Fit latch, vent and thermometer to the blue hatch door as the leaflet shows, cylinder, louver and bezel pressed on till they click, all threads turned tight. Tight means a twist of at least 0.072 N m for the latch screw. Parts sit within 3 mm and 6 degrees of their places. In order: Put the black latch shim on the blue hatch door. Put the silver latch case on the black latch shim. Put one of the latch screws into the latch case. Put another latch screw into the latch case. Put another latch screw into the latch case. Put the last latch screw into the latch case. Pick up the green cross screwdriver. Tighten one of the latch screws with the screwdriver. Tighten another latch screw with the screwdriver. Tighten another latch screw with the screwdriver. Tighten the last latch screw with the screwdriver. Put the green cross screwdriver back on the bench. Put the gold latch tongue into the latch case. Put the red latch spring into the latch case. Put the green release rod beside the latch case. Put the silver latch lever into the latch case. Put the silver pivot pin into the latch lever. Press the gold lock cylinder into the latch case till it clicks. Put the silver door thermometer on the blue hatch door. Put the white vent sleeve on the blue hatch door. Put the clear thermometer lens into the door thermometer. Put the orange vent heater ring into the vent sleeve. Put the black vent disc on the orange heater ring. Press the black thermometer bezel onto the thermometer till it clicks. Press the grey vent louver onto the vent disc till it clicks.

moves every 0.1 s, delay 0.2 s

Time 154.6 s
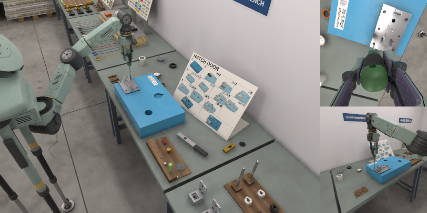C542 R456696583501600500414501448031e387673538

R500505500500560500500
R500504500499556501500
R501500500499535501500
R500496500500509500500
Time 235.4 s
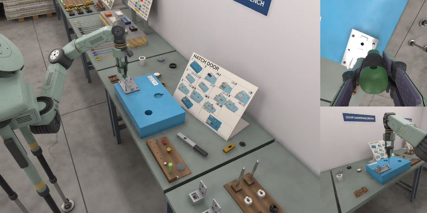C542 R451698551500600500428500430030e369674540

R501500500499519500500
R500500500499519500500
R500500499499519500500
R500500499499520500500e498497499
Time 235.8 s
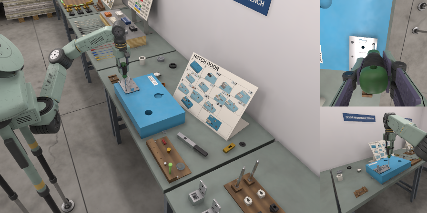C542 R451698551500600500411500454030e370675541

R500500500499520500500e495490496
R500500500499520500500
R500500500500520500500
R500500500500519500500
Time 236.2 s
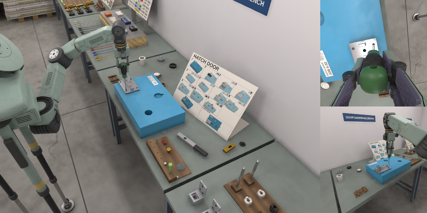C542 R451698551500600500401500484030e370673540

R500500500500519500500
R500500500500520500500
R500500500500520500500e497494497
R500500500500519500500
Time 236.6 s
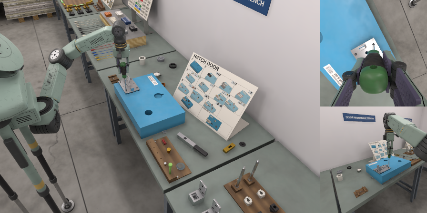C542 R451698551500600500401500514030e370675541

R500500500500519500500
R500500500500520500500
R500500500500519500500e501502501
R500500500500519500500
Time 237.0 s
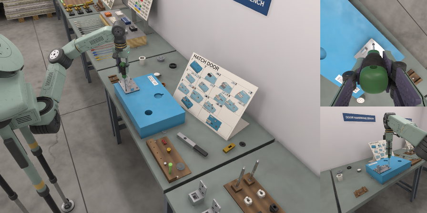C542 R451698551500600500409500542030e370675541

R500500500500520500500e500500500
R500500500500520500500e496491496
R500500500500519500500
R500500500500518500500
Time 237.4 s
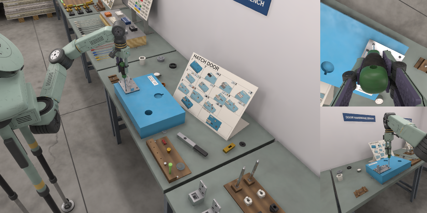C542 R451698551500600500426500568030e370673540

R500500500500512500500
hold
hold
hold
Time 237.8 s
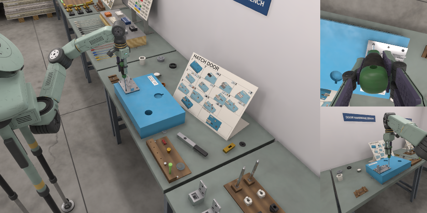C542 R451698551500600500439500580030e370674540

R500494500
R500490500500496500500
R500492500500475500500
R500497500500453500500
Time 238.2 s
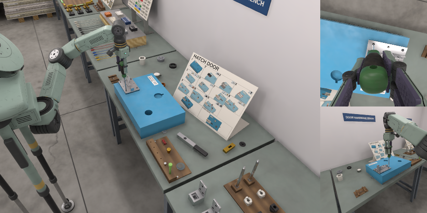C542 R451696551500600500439500579030e370673540

R500500500500443500500
R500500500500441499500e494482491
R500499500500441499500
R500499500500441500500e498493496
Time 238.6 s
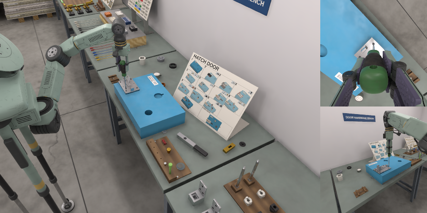C542 R452695551500600500401500510030e368667537

R500500500500440500500
R500500500500442500500e500499499
R500499500500442500500e500501500
R500500500500442500500e500502501
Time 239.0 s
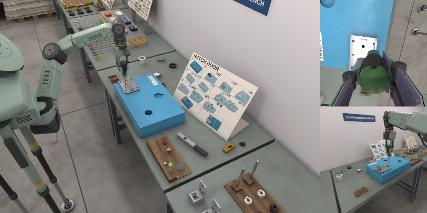C542 R451695551500600500430500428030e368664535

R500500500500441500500e500502501
R500500500500441499500e500501501
R500499500500441500500e500499499
R500499500500442500500e500498499
